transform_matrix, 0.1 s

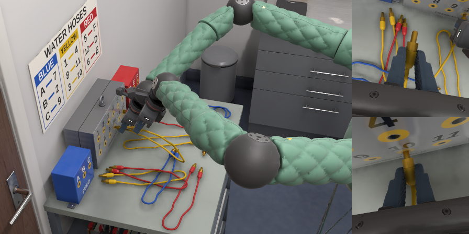R 967 -16 58, 48 -4 -88, -6 -100 1, 14. L 861 137 206, 47 -4 -88, -6 -100 1, 14. Base. Camera 501 1300 1238, 15 -76 -63, -98 -20 1
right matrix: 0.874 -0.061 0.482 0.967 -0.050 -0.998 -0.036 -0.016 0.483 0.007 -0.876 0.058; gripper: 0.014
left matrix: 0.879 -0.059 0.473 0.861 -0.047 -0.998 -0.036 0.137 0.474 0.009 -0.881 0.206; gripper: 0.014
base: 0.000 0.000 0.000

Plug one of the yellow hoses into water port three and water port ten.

right matrix: 0.870 -0.060 0.489 0.970 -0.049 -0.998 -0.034 -0.017 0.490 0.005 -0.872 0.058; gripper: 0.000
left matrix: 0.879 -0.057 0.473 0.861 -0.046 -0.998 -0.035 0.137 0.474 0.009 -0.880 0.206; gripper: 0.000
